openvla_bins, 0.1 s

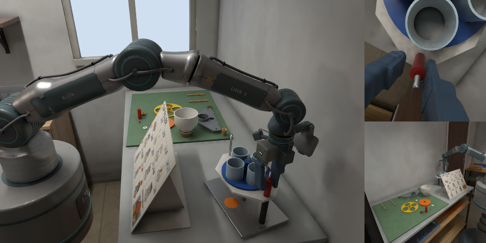R 265 180 803, 1 87 49, 93 -19 32, 30. Base. Camera 733, -1 -87 -49

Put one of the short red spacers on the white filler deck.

128 128 128 128 128 128 84 128 128 128
